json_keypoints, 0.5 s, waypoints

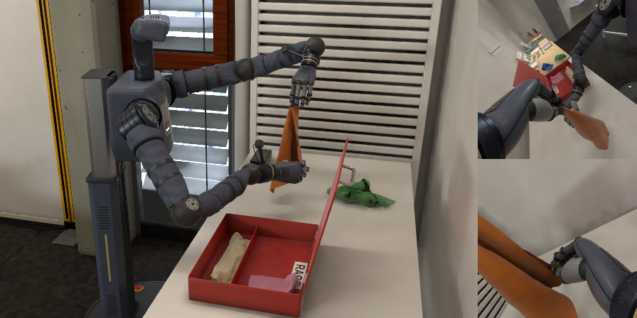R 599 -22 976, 39 90 -21, 92 -37 10, 0, tips 15 43 123, 22 54 125, 4 53 124, -13 49 122, -27 52 110. L 574 18 1191, -14 -10 -98, 27 95 -14, 0, tips 15 -42 125, 22 -52 126, 4 -51 126, -12 -47 122, -28 -49 110. Base. Camera 482 -1881 1747, -5 92 -38, 100 6 0
{"right": {"points": [552.4, -130.0, 1001.8, 589.8, -18.6, 975.4, 608.2, -26.1, 977.5], "thumb": [14.8, 43.3, 122.7], "index": [21.9, 54.4, 125.3], "middle": [3.8, 52.8, 124.3], "ring": [-12.8, 49.3, 121.6], "little": [-27.5, 51.5, 109.6]}, "left": {"points": [590.1, 30.1, 1309.0, 576.3, 27.1, 1189.4, 571.0, 8.0, 1192.1], "thumb": [15.2, -42.4, 125.0], "index": [22.5, -52.3, 126.3], "middle": [4.4, -51.4, 125.7], "ring": [-12.5, -46.7, 122.0], "little": [-27.9, -49.4, 109.6]}, "base": [0.0, 0.0, 0.000]}

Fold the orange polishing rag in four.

{"right": {"points": [545.3, -142.0, 1033.2, 581.6, -34.9, 991.8, 600.0, -41.8, 995.1], "thumb": [17.2, 57.6, 116.6], "index": [20.5, 43.6, 121.0], "middle": [4.0, 50.2, 123.1], "ring": [-12.8, 49.7, 121.6], "little": [-27.4, 51.5, 109.6]}, "left": {"points": [594.6, 55.6, 1307.3, 579.8, 49.7, 1188.0, 577.2, 30.1, 1191.0], "thumb": [17.1, -65.0, 115.5], "index": [19.9, -38.2, 120.4], "middle": [4.8, -44.5, 122.4]}}
